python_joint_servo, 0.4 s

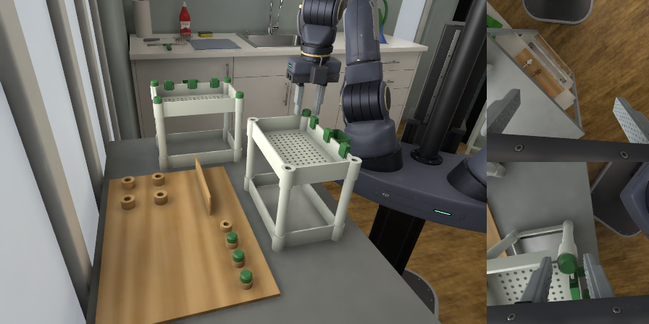R joints 2 -17 -2 118 -21 79 -38, 266 -305 215, 0 0 -100, -63 78 0, 36. L joints -37 12 -2 91 -16 89 37, 366 91 293, 0 0 -100, 0 100 0, 110. Torso joints 504. Base. Camera 991 -99 506, -76 -39 -52, -48 88 4
right.servo_j([0.028, -0.305, -0.029, 2.065, -0.366, 1.371, -0.668])
right.gripper.move(0.036)
left.servo_j([-0.645, 0.203, -0.040, 1.585, -0.278, 1.559, 0.637])
left.gripper.move(0.110)
torso.move(0.504)
base.move(0.000, 0.000, 0.000)

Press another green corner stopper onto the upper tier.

right.servo_j([0.020, -0.304, -0.013, 2.007, -0.357, 1.431, -0.666])
left.servo_j([-0.644, 0.204, -0.040, 1.586, -0.278, 1.558, 0.637])
